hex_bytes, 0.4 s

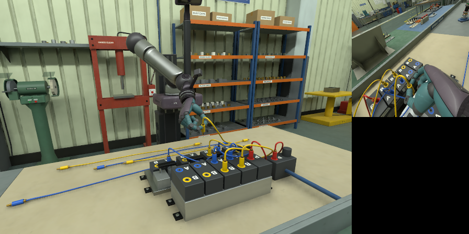R 94 203 613, 62 67 -41, -67 18 -72, 2, tips 18 35 107, 18 59 108, 7 46 61, -10 44 54, -22 43 49. Base. Camera 1212, -1 25 97, 100 3 0

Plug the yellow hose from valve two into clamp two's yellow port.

5C4B9462F889911592FFF80B8347DB80E7CF7DA8007F58148027FD8107FC7F180C800800800
